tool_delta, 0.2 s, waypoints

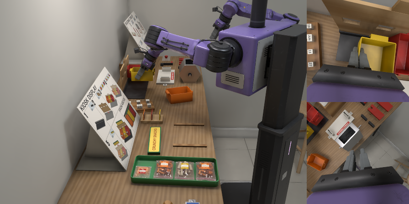R 341 452 1805, -38 87 33, 65 0 76, 18. L -107 622 1636, -55 84 3, 8 1 100, 7. Base. Camera 725, -1 43 90, 100 3 0

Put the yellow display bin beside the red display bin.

R500499499 L498506513499500499493
